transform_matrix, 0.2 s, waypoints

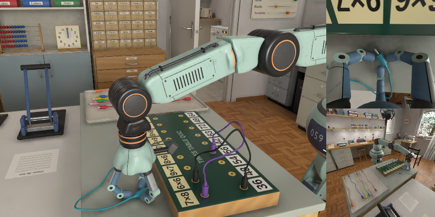R 684 76 1, -4 -5 -100, 48 87 -7, 27, tips 0 -22 133, 18 11 133, -18 10 132. Base. Camera 765 611 436, -24 -90 -37, -97 26 0
matrix: -0.874 0.483 -0.044 0.684 0.485 0.873 -0.055 0.076 0.012 -0.069 -0.998 0.001; gripper: 0.027; thumb: 0.000 -0.022 0.133; index: 0.018 0.011 0.133; middle: -0.018 0.010 0.132
base: 0.000 0.000 0.000

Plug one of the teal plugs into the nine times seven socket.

gripper: 0.017; thumb: 0.000 -0.017 0.133; index: 0.014 0.008 0.133; middle: -0.014 0.008 0.132
